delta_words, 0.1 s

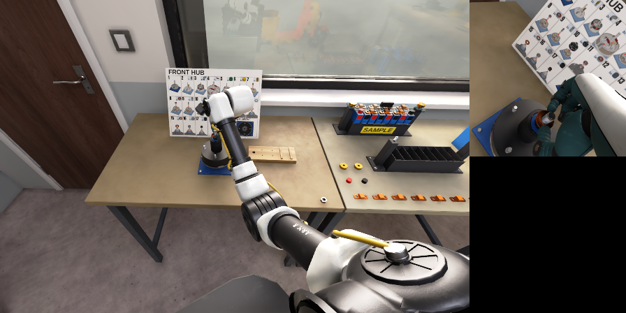R -68 502 578, -13 99 -8, -39 2 92, 12, tips 18 27 107, 18 64 108, 7 44 69, -10 41 61, -22 40 55. Base. Head -27 46. Camera 653, 0 73 68, 100 0 0

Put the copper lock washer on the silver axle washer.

R left 1 down 2 near 1 tipleft 1 close 3t500502499i501497499m500500500r500500500l500500500 B500500500
